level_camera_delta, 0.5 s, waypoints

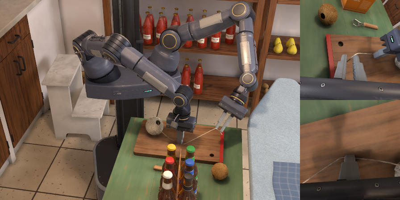R 120 1074 1240, 0 100 0, -95 0 31, 0. L 278 1005 1239, -55 64 -54, -83 -36 41, 12. Base. Camera 1884, 0 57 82, 100 0 0

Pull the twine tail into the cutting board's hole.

R500507500500500500500 L511494499500500500502 B500500500
